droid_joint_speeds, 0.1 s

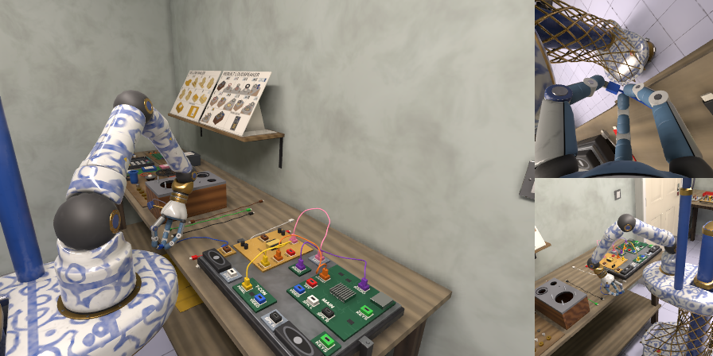R joints -56 50 -15 98 21 66 12, 286 283 30, -46 -25 -85, 83 22 -51, 22, tips 0 -40 147, 8 3 147, -7 3 147. Torso joints 563. Base. Camera 17 -637 588, 57 75 -33, 80 -60 2

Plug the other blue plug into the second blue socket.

[-0.49, -0.62, -0.14, 1.10, 0.17, -1.61, 0.41, 0.87, 0.000, 0.000, 0.000, 0.000, 0.000, 0.000, 0.000, 0.000, 0.000, 0.000, 0.000, 0.000, 0.00]
